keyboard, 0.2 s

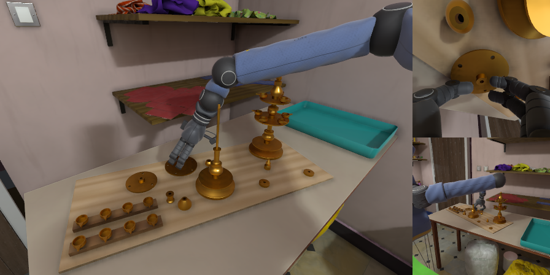R -94 449 619, -44 90 -4, -23 -15 -96, 28, tips 0 -26 159, 15 25 160, -15 25 160. Camera 478, 1 49 87, 100 -2 0

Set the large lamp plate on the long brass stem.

> f6 s1
